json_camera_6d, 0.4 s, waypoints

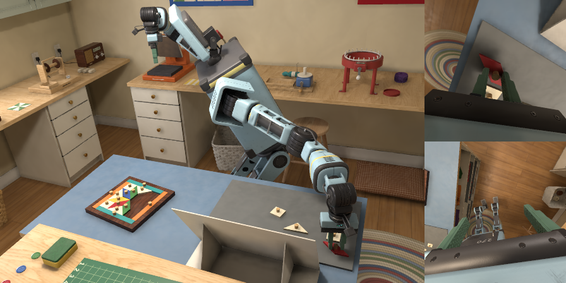R -282 -422 1904, 8 87 48, -11 -47 87, 110. L 412 345 1263, 8 87 48, -99 0 17, 26. Base. Camera 971, -8 -87 -48
{"right": {"position": [-0.282, -0.422, 1.904], "rotation": [-0.990, 0.125, -0.061, -0.113, -0.471, 0.875], "gripper": 0.110}, "left": {"position": [0.412, 0.345, 1.263], "rotation": [-0.150, 0.485, -0.862, -0.986, -0.004, 0.169], "gripper": 0.026}, "base": [0.000, 0.000, 0.000]}

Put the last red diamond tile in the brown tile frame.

{"right": {"position": [-0.282, -0.422, 1.904], "rotation": [-0.990, 0.125, -0.061, -0.113, -0.471, 0.875], "gripper": 0.110}, "left": {"position": [0.412, 0.345, 1.263], "rotation": [-0.141, 0.485, -0.863, -0.987, 0.001, 0.162], "gripper": 0.000}, "base": [0.000, 0.000, 0.000]}
